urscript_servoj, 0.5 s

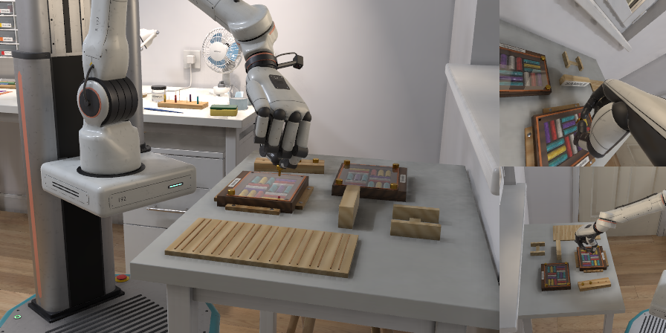R joints -13 1 119 -50 43 42, 589 49 62, -6 -13 -99, 96 -27 -2, 0, tips 24 51 155, 26 78 156, 9 62 94, -14 59 83, -31 58 76. Torso joints 313. Base. Camera 1339 -788 377, -68 68 -27, 71 71 1
servoj([-0.2307, 0.0137, 2.0777, -0.8720, 0.7468, 0.7297])
rq_move(255)
set_thumb([0.024, 0.051, 0.155])
set_index([0.026, 0.078, 0.156])
set_middle([0.009, 0.062, 0.094])
set_ring([-0.014, 0.059, 0.083])
set_little([-0.031, 0.058, 0.076])
set_torso([0.313])
set_base([0.000, 0.000, 0.0000])

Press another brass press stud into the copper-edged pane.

servoj([-0.1061, 0.1689, 1.9453, -0.8313, 0.6376, 0.6618])
set_thumb([0.025, 0.053, 0.153])
set_index([0.027, 0.076, 0.155])
set_ring([-0.014, 0.059, 0.084])
set_little([-0.030, 0.058, 0.076])
